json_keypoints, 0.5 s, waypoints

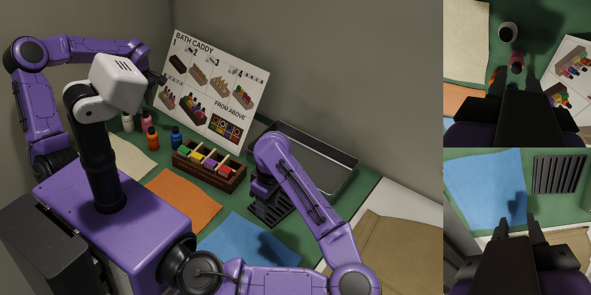R 357 -206 162, 0 0 -100, 100 1 0, 39. L 480 385 118, -1 0 -100, 100 5 -1, 39. Base. Camera -251 -552 1062, 55 45 -70, 63 -78 0
{"right": {"points": [357.5, -205.3, 281.5, 328.0, -206.0, 161.5, 386.9, -205.6, 161.5]}, "left": {"points": [480.9, 384.5, 238.3, 509.6, 386.1, 118.1, 450.7, 382.9, 118.5]}, "base": [0.0, 0.0, 0.000]}

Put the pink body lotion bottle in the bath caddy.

{"right": {"points": [357.0, -205.8, 281.6, 327.6, -206.5, 161.6, 386.5, -206.0, 161.7]}, "left": {"points": [481.0, 385.6, 203.0, 510.5, 386.9, 83.1, 451.6, 383.7, 83.0]}}
